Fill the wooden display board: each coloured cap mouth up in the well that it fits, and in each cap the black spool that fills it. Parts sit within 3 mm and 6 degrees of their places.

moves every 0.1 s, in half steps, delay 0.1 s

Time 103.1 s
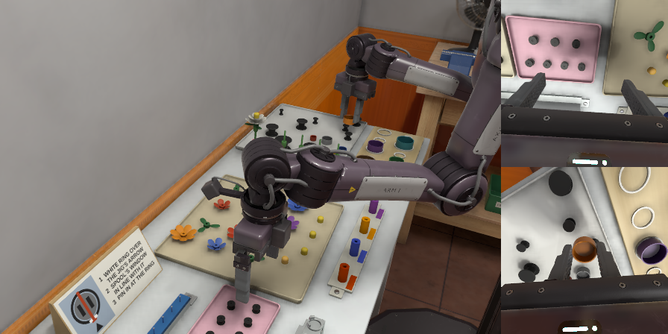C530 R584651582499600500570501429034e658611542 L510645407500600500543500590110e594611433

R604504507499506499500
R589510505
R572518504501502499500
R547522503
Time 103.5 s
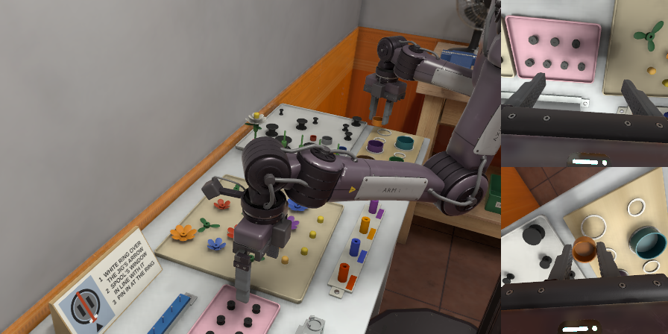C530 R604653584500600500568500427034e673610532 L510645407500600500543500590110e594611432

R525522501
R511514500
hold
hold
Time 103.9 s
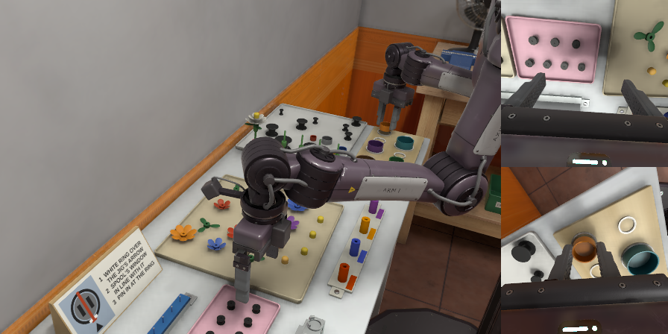C530 R609656584500600500568500427034e676609527 L510645407500600500543500590110e594611432

hold
hold
hold
R500500500
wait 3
R501506499
R501512499
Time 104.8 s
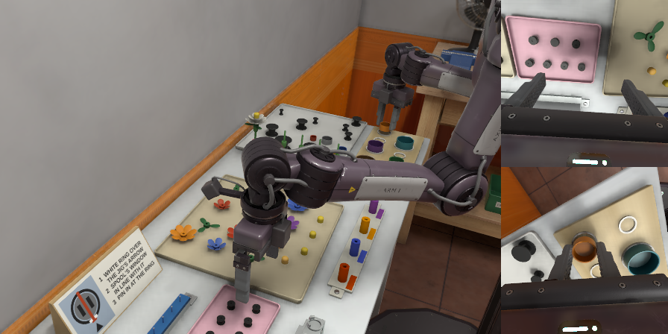C530 R609656584500600500568500427034e676609527 L510645407500600500543500590110e594611432

R501514499
R501510501500500500510
R501506501500500500509
hold
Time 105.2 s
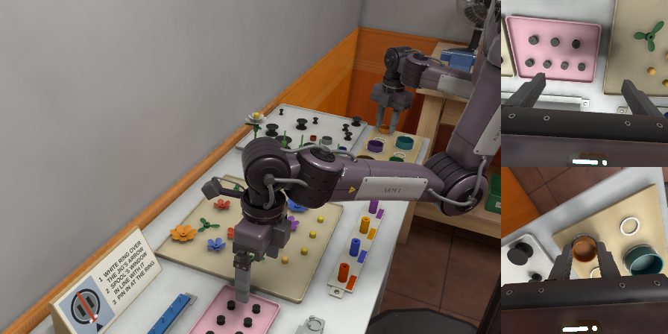C530 R609659584500600500568500427034e675609526 L510645407500600500543500590110e594611432

hold
hold
hold
hold
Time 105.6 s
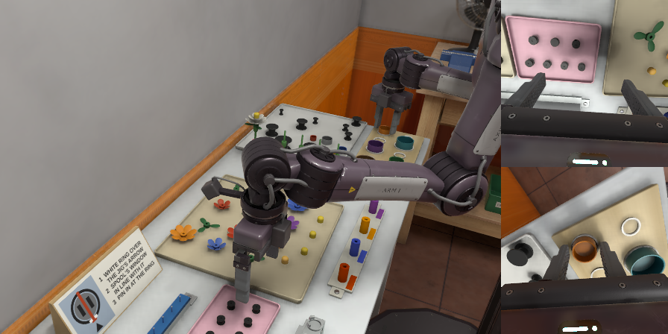C530 R609660584500600500568500427043e675609526 L510645407500600500543500590110e594611432

hold
R503484500
R500468500
R485462495499502501500
R467466487499506501500
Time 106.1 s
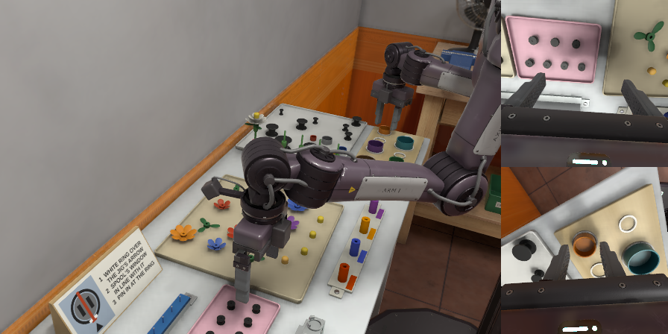C530 R608655584500600500568500427043e676609527 L510645407500600500543500590110e594611432

R441474481500510500500
R418482472500514500500
R404492469500516500500
R399498467500518500500
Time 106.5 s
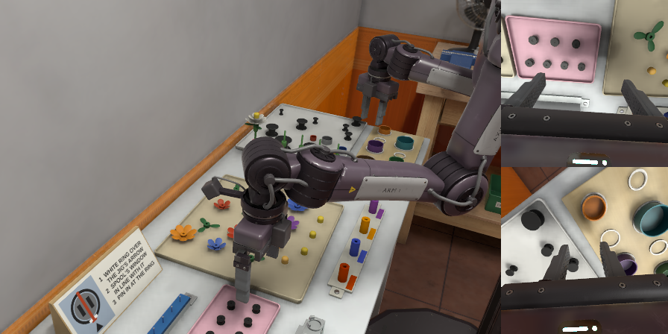C530 R591650578500600500560500420043e668611540 L510645407500600500543500590110e594611432

R401502466500518500500
R407504466500516503500
R419510471500512503500
R436516477499510501500
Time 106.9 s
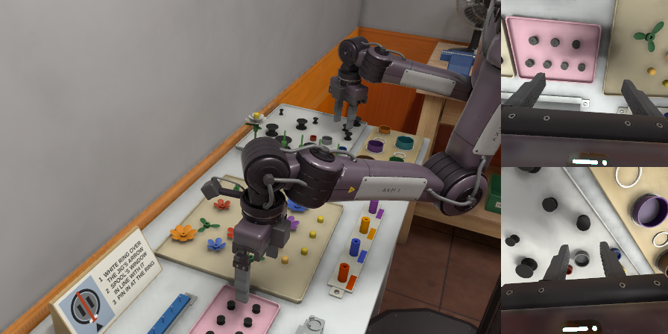C530 R572651572500600500551500414043e656611545 L510645407500600500543500590110e594611432

R460522486
R481522491
R494512497501502501500
hold
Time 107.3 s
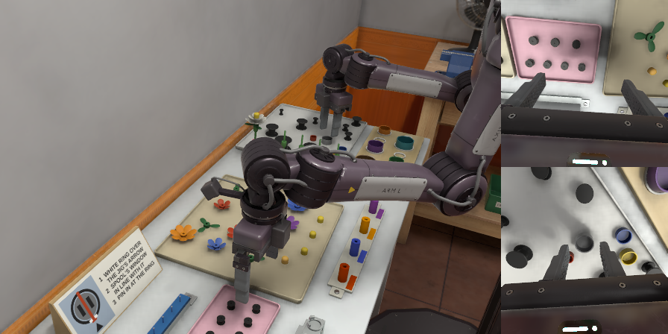C530 R564656569500600500548499412043e647611544 L510646407500600500543500590110e594611433

hold
hold
R501514501
R500528500
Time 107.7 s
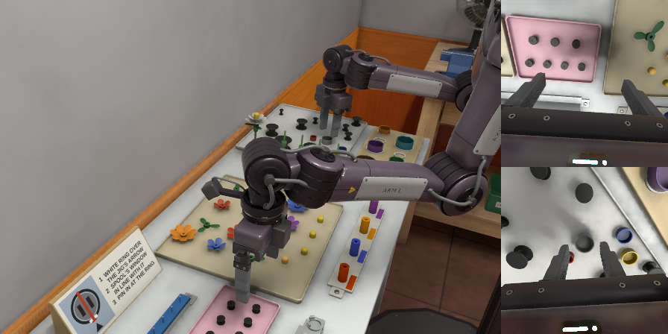C530 R564656569500600500547500412043e647611544 L510646407500600500543500590110e594611433

R501530499
R503522500500498500485
R503512500
R501504501
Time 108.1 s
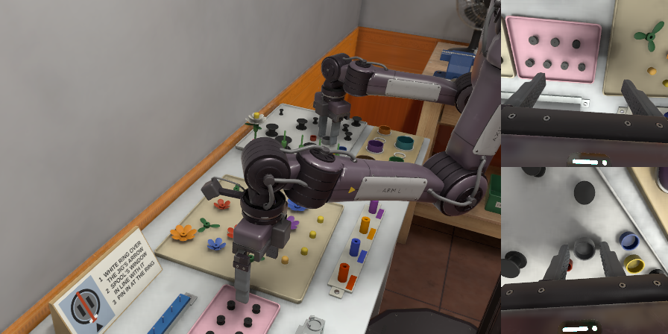C530 R564662569500600500548500412043e646611541 L510646407500600500543500590110e594611433

hold
hold
hold
R503498500499500501496
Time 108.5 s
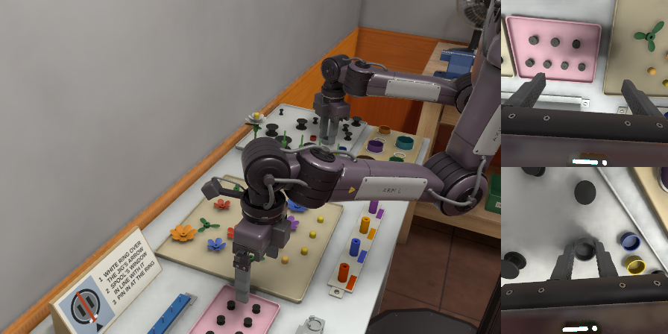C530 R563663569500600500548500412030e646611540 L510645407500600500543500590110e594611433

hold
R503500500
hold
hold
R503484500
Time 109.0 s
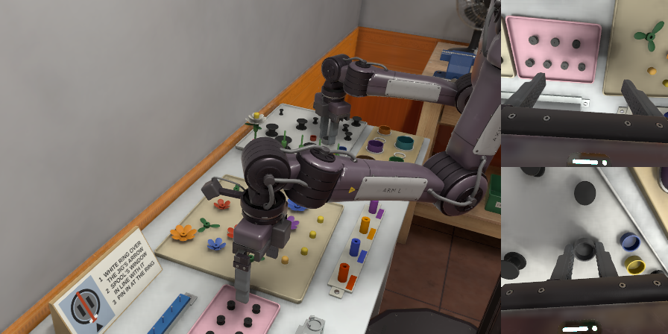C530 R564663569500600499548500412030e646611540 L510645407500600500543500590110e594611433

R504468499
R509460489500498500500
R521462475500496500500
R537468455500488500500
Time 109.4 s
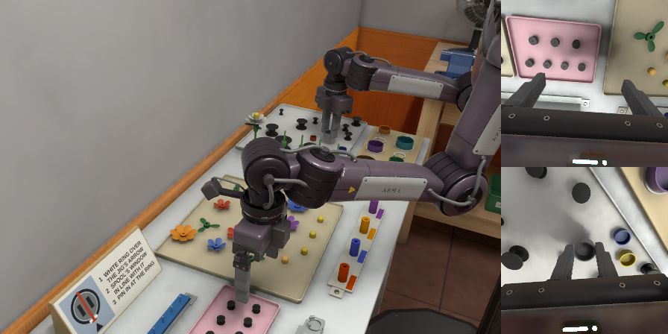C530 R565656567500600500549500413030e648611543 L510646407500600500543500590110e594611433

R549476436500482500500
R557482426500480500500
R560488423500478500500
R559492422499478499500
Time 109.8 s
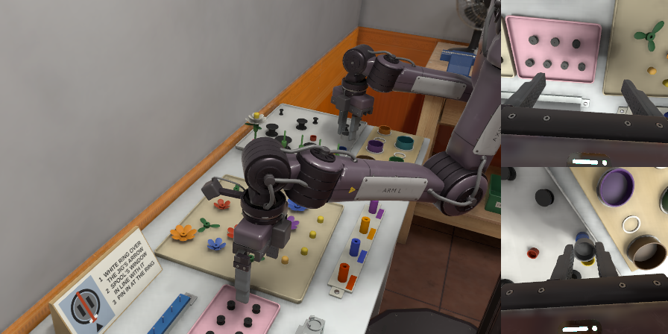C530 R575651553499600500560501420030e660611545 L510645407500600500543500590110e594611433

R559492422499478499500
R559492422500478500500
R560494423500478500500
R557498429499480499500
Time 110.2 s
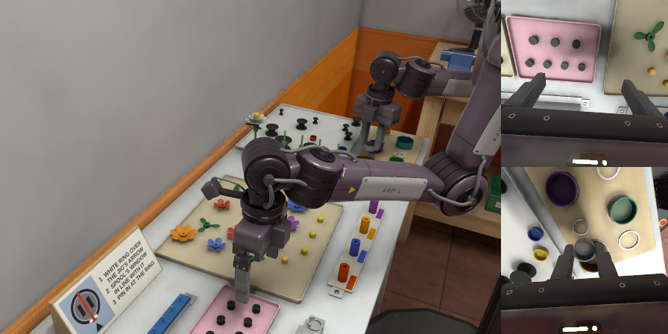C530 R588650536500600501573501432030e673608548 L510646407500600500543500590110e594611432

R549504436497482500500
R536518451499486501500
R526532466500492500500
R515534484500496500500
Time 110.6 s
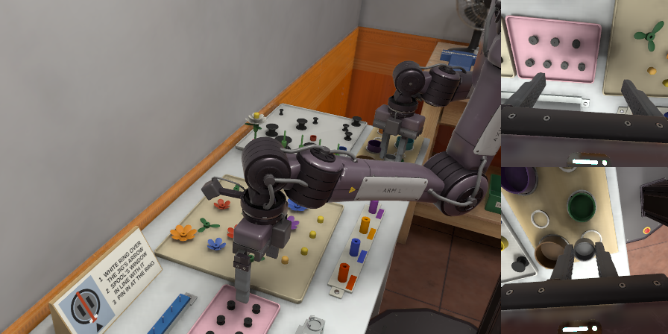C530 R598653522500600500581500441030e680605552 L510645407500600500543500590110e594611432

R507528493
R503514500
R503504500
hold
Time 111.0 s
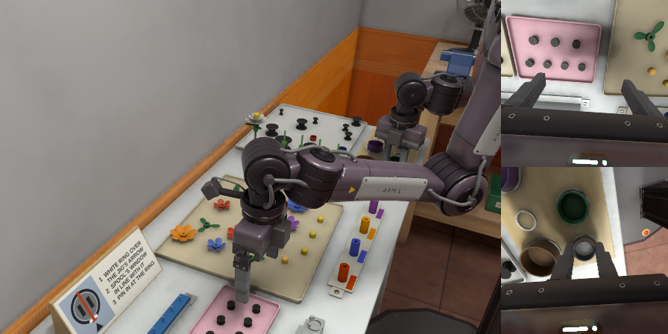C530 R598657522500600500581500442030e682605551 L510645407500600500543500590110e594611432

hold
R501504501
R500510500
R500512500
R501510501500500500510
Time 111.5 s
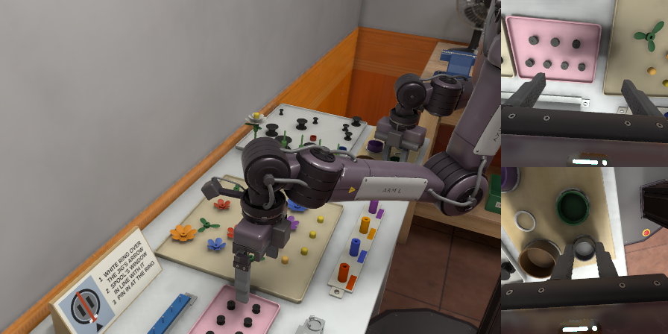C530 R598658521500600500581500442030e682605550 L510645407500600500543500590110e594611432

R503506500500500500509
R503504500
hold
hold
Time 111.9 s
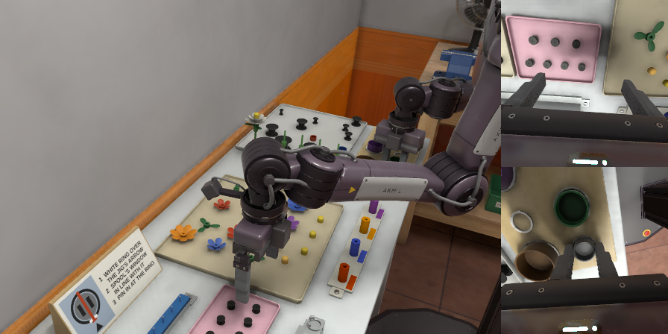C530 R598660521500600500581500442030e682606549 L510646407500600500543500590110e594611432

R501498501
hold
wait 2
R501484501
R500468503
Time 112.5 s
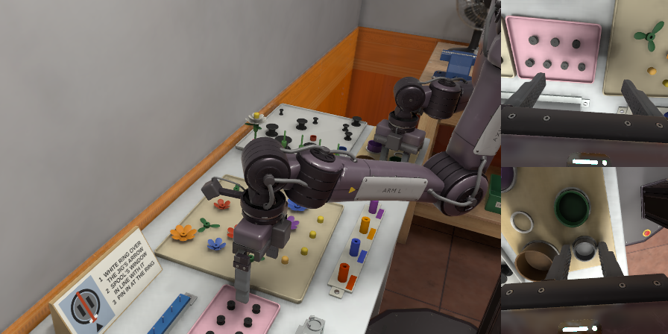C530 R598660521500600500581500442039e682606549 L510646407500600500543500590110e594611432

R493460510500498500500
R481462518500496500500
R459472535500492500500
R438484548500486500500
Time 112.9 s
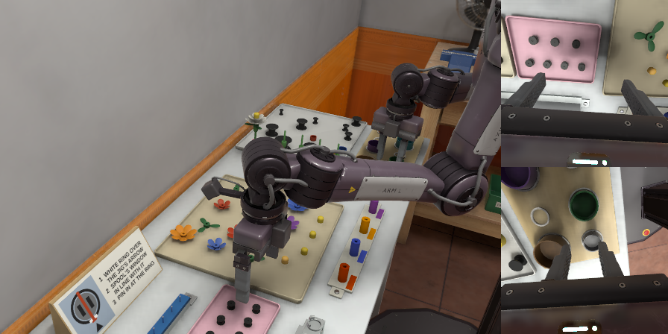C530 R593651526500600500583500444039e677607550 L510645407500600500543500590110e594611432

R428494558500484500500
R425498563500482500500
R425504563500482500500
R430508559500484500500
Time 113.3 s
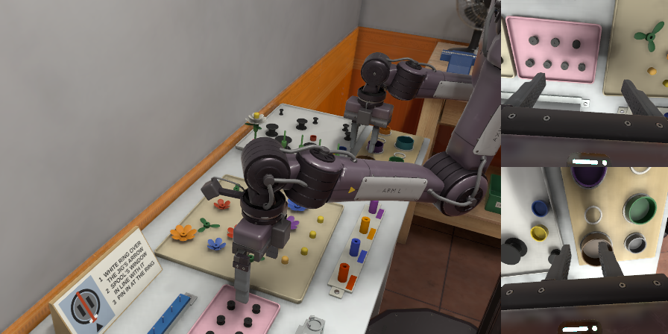C530 R578651537500600500589500455039e668610545 L510646407500600500543500590110e594611432

R443512550500486500500
R454516539501490501500
R472520526501494501500
R488520514
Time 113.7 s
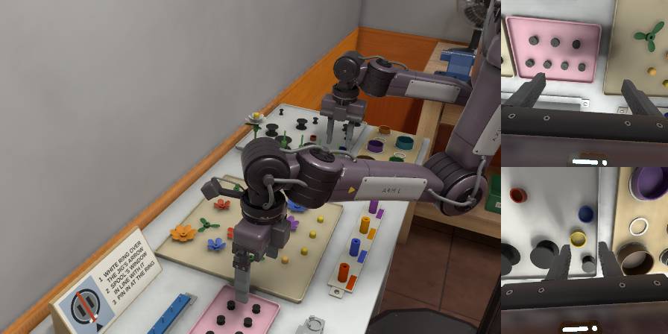C530 R566654547501600500593499463039e655612541 L510646407500600500543500590110e594611433

R498512504
R501504501
hold
hold
R501510501
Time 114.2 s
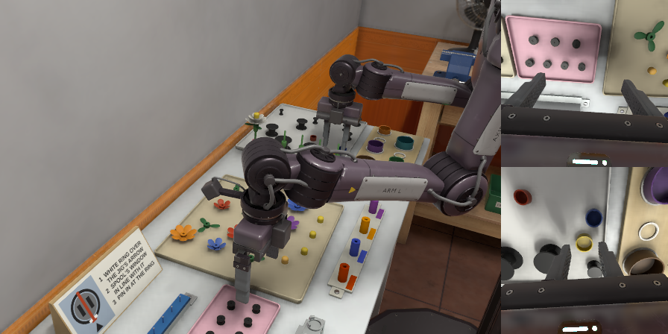C530 R565657548500600500593500464039e653612539 L510646407500600500543500590110e594611433

R501520501
R503522500
R503516500500500500486
R503508500
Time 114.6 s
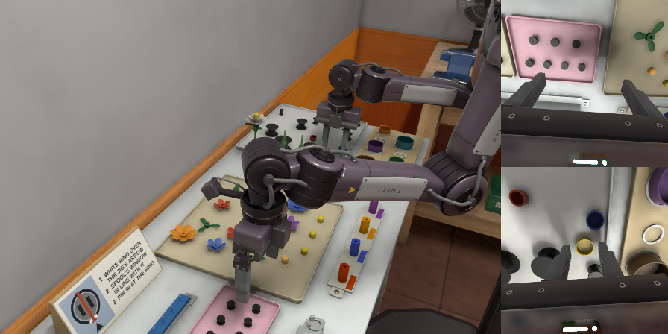C530 R565660548500600500593500463039e653612538 L510646407500600500543500590110e594611433

R501504501
hold
hold
hold
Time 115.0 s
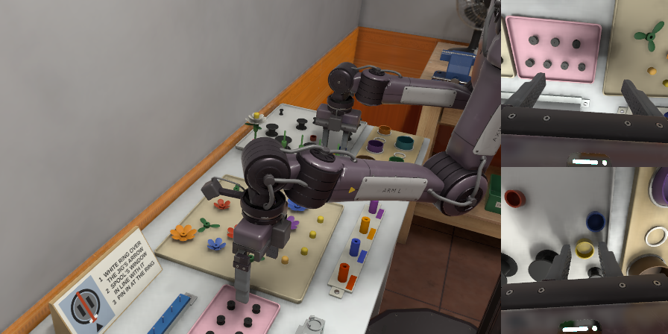C530 R565662549501600500593499463032e653612538 L510646407500600500543500590110e594611433

R503498500500500503496
hold
R503500500500500500500
hold
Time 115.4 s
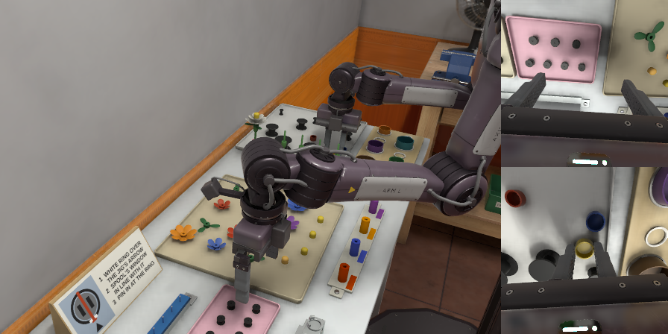C530 R565662548499600500593501464027e654612537 L510646407500600500543500590110e594611433

hold
R501484501
R504468502
R515460508500498500500
